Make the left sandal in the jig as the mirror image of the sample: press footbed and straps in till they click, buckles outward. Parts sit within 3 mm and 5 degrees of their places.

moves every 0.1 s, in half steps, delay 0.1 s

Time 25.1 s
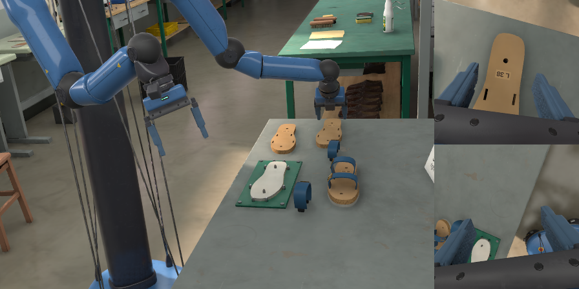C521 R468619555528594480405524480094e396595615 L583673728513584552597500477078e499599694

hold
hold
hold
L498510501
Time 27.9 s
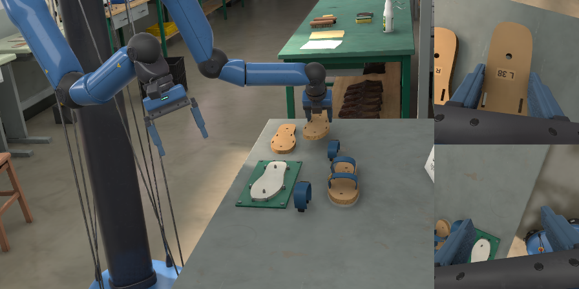C521 R468619555528594480405524480094e396595614 L569671719514584553597500475060e482606692

L422486430
L424488426
L427490422
L430492420498500501500
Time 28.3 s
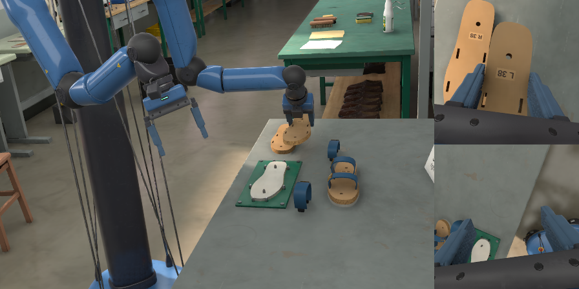C521 R468619555528594480405524480094e396595614 L551667703514584553597500475060e466609690

L436492417
L438494413
L441496411
L447498408500502500500
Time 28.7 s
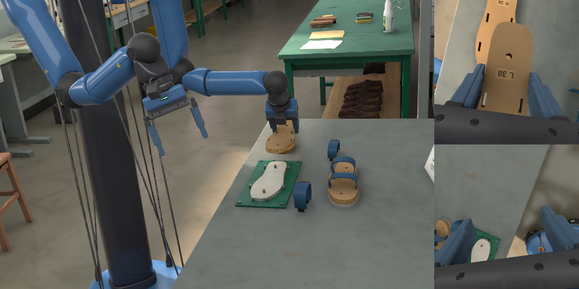C521 R468619555528594480405524480094e396595614 L537665685514584553597500475060e458610692

L454500404
L460502400
L470506397
L479512396
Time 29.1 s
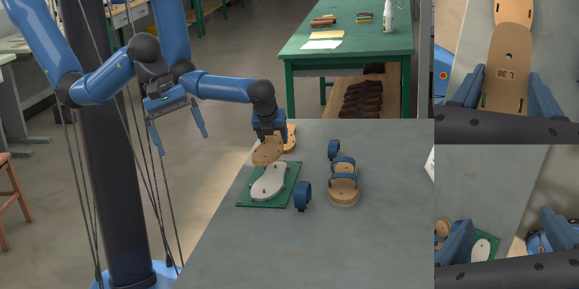C521 R468619555528594480405524480094e396595614 L525665661515584553597499474060e462609686

L489522407
L497532423
L501534453
L501528481
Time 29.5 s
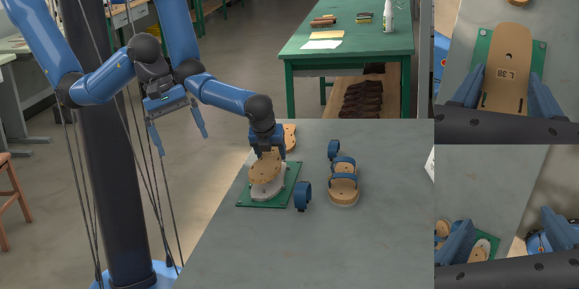C521 R468619555528594480405524480094e396595614 L523670644514583553597500474060e468607677

L501516497
hold
hold
hold
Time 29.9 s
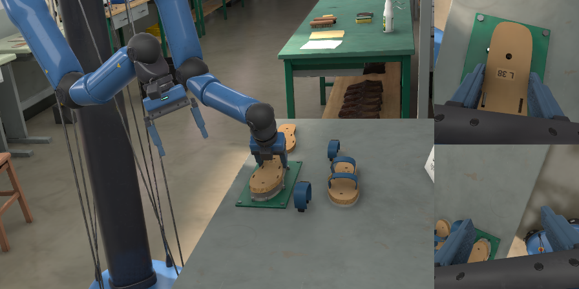C521 R468619555528594480405524480094e396595614 L523674642514584552597500474060e469607674

hold
L500502500498502501500
L501506502
L500508504
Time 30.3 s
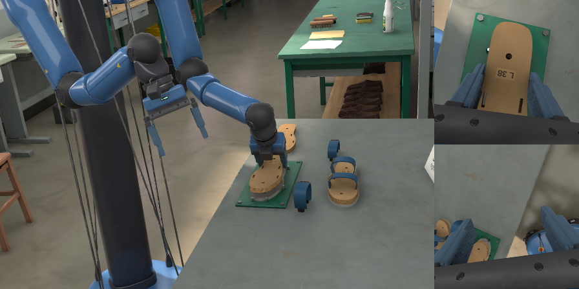C521 R468619555528594480405524480094e396595615 L523674642514584552596500474060e469607675

L499508503
L500510500
L501510497
L500510500
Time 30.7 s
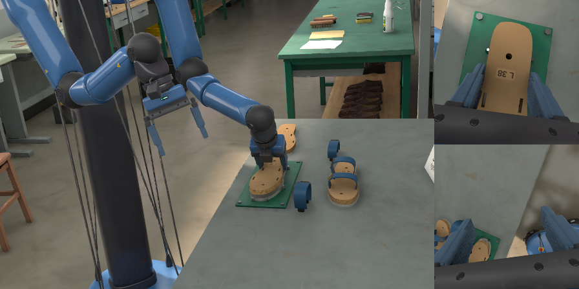C521 R468619555528594480405524480094e396595614 L523677643514584552596500473060e469607675

L498510501
L498510501
L498512501
L498518501
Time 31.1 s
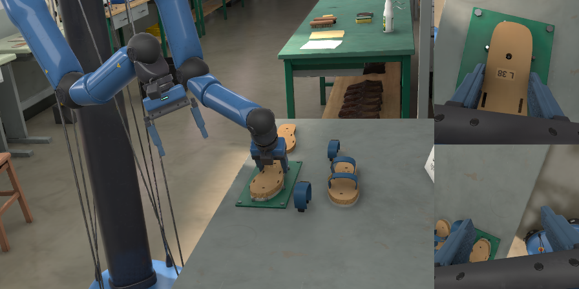C521 R468619555528594480405524480094e396595614 L523678642514584552596500473060e470607674

L499522503
L499522503
L499524503
hold
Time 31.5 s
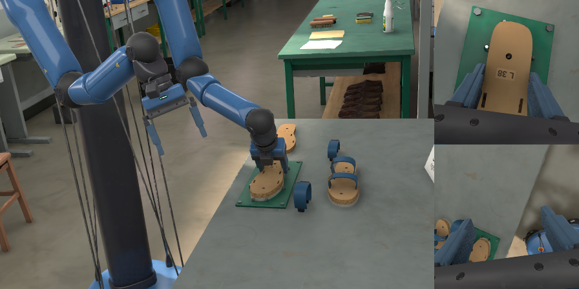C521 R467618556528594480405524480094e396595615 L524679642515584551596499473060e470606674

L498522501
L498518501
L498514501
L498508501
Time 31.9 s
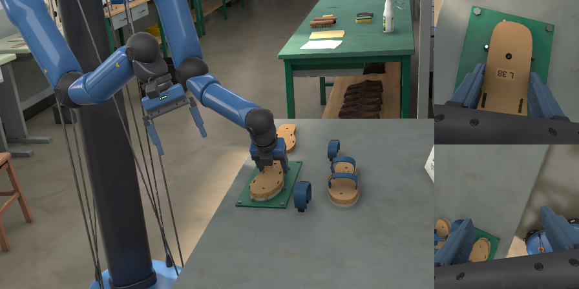C521 R468618556528594480405524480094e396595615 L524679642516584551596498473061e470607674

L498504501
L498498501
L498494501
L498492501
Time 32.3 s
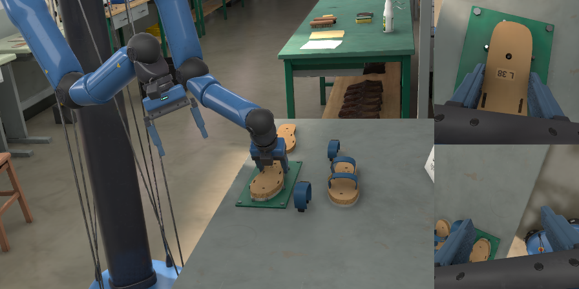C521 R468619555528594480405524480094e396596614 L524679642515584551596499473061e469607674

L498492501
hold
hold
hold
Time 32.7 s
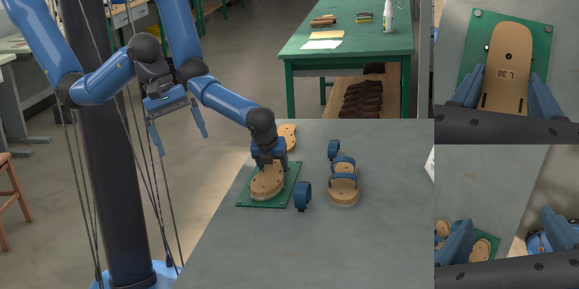C521 R468619555528594480405524480094e396595614 L524678642515584552596500473061e469607674

hold
L498502501
L498506501501500502513
hold
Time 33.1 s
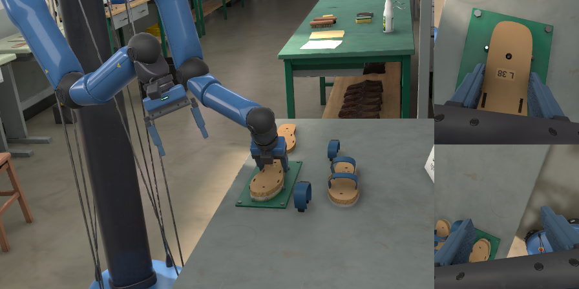C521 R468619555528594480405524480094e396595614 L524678642515584552596500473061e470607674

hold
hold
hold
hold
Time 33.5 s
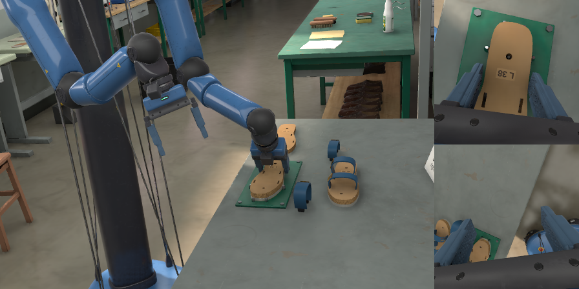C521 R468619555528594480405524480094e396595614 L524678642514584552596500473073e470607674

hold
hold
L500488500
L504474502500500500473
L518456511502500499500
